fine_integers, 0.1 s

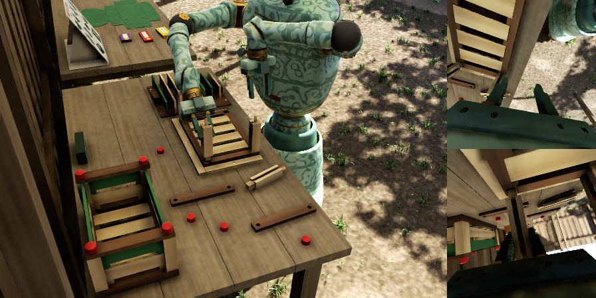R 687 89 119, 40 75 -53, -88 48 1, 29. L 434 112 169, 10 20 -97, -91 41 -1, 54. Base. Camera 1506 848 869, -62 -52 -59, -64 77 0
68665,8919,11892,-11164,18923,6334,2924,43420,11166,16934,-15978,24690,1652,5428,0,0,0

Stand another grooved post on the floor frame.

68660,8905,11903,-11162,18922,6333,25,43629,13072,16845,-18213,24006,1254,5428,3,-6,0
